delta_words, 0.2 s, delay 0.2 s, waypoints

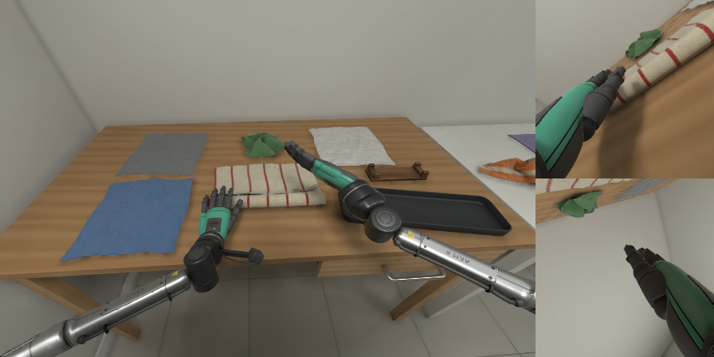R 152 288 438, 18 -42 89, -90 30 33, 29, tips 55 104 74, 27 143 97, 4 153 102, -18 145 98, -40 123 85. L -116 523 363, -2 88 47, 4 47 -88, 30, tips 56 -104 74, 27 -144 96, 4 -153 102, -18 -145 97, -40 -123 85. Base. Head 0 40. Camera 1385, 0 68 73, 100 0 0

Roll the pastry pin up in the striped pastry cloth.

R right 10 down 40 away 1 tipnear 15 cw 4 tipleft 28 open 1t500500500i500500501r500499501l500500501 L left 1 away 1 tipaway 0 close 1t500500500i500500500m500501500r500500500 B500500500
